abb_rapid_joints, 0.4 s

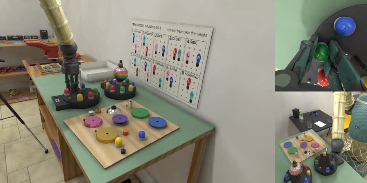R joints 139 -10 29 105 -19 -36 34, 662 97 881, 0 1 -100, 17 -99 -1, 24. Torso joints 567. Camera 214 -872 1305, 66 64 -39, 71 -70 5
MoveAbsJ [139.1,-10.0,28.7,104.6,-19.3,-36.1,34.2], vmax, fine, tool0;
g_MoveTo 23.8;
Set_torso [566.6];

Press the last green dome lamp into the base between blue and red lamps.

MoveAbsJ [139.1,-9.9,28.6,104.5,-19.3,-36.2,34.1], vmax, fine, tool0;
g_MoveTo 40.4;
